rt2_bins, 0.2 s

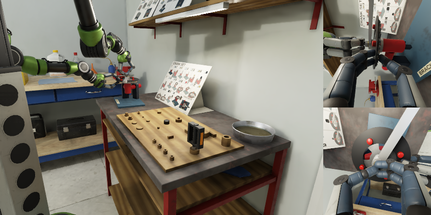R 670 -94 1036, 12 -8 -99, -80 58 -14, 0, tips 0 -6 128, 12 4 129, -12 4 129. L 623 -43 1004, 80 -59 -9, -7 5 -100, 4, tips 0 10 146, 12 -11 146, -12 -11 146. Base. Camera -504 -705 1223, 91 29 -30, 31 -95 1

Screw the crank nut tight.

0 128 128 127 128 128 111 255 128 129 127 128 128 127 128 127 128 128 128 128 128 128 128 255 128 128 128 128 128 128 128 128 128 128 128 128
